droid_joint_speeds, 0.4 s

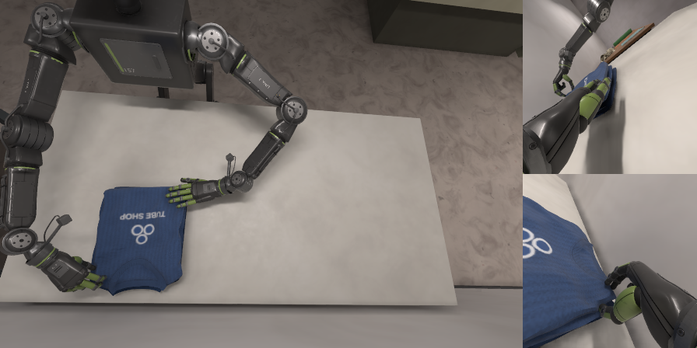R joints 72 14 -61 27 104 -49 -59, 719 -111 870, 18 21 -96, 60 75 28, 38, tips 15 21 124, 24 74 125, 6 74 125, -10 40 66, -21 39 60. L joints 51 59 -77 95 135 -38 -86, 431 153 797, 8 -40 -91, -17 90 -41, 31, tips 55 -103 75, 27 -144 96, 4 -154 101, -18 -145 97, -40 -123 85. Torso joints 390. Base. Camera 644 323 1740, -31 9 -95, -3 99 10

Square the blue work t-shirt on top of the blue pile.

[0.00, 0.00, 0.00, 0.00, 0.00, 0.00, 0.00, 0.72, 0.000, 0.015, 0.001, 0.000, -0.019, 0.002, 0.000, -0.018, 0.000, 0.000, 0.000, 0.000, 0.000, 0.000, 0.000, 0.00, 0.00, 0.00, 0.00, 0.00, 0.00, 0.00, 0.70, 0.000, 0.000, 0.000, 0.000, 0.000, 0.000, 0.000, 0.001, 0.003, 0.000, 0.000, 0.000, -0.001, 0.002, 0.003, 0.000, 0.000, 0.000, 0.000]
